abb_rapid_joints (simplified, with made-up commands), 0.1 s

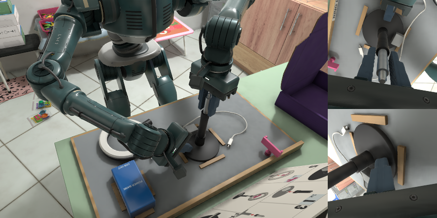R joints 76 33 -85 67 125 -68 -168, 547 -90 37, -12 70 -70, 12 -69 -71, 0. L joints 110 -5 -109 51 -62 87 153, 541 -40 172, 1 0 -100, -98 -19 -1, 24. Torso joints 308. Base. Camera 878 -368 598, -62 36 -69, 48 88 3
T_ROB_R: MoveAbsJ [76.3,33.4,-85.1,66.6,125.3,-68.2,-168.2], v10, fine, tool0;
T_ROB_R: g_MoveTo 0.0;
T_ROB_L: MoveAbsJ [110.1,-4.8,-109.2,50.9,-61.7,87.3,152.5], v10, fine, tool0;
T_ROB_L: g_MoveTo 24.0;
Set_torso [308.3];
Set_base [0.0,0.0,0.0];

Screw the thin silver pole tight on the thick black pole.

T_ROB_R: MoveAbsJ [76.0,33.1,-85.8,66.1,124.7,-68.4,-168.1], v80, fine, tool0;
T_ROB_L: MoveAbsJ [110.5,-5.3,-110.5,50.4,-60.5,86.9,166.0], v60, fine, tool0;
Set_base [-0.1,0.0,0.0];
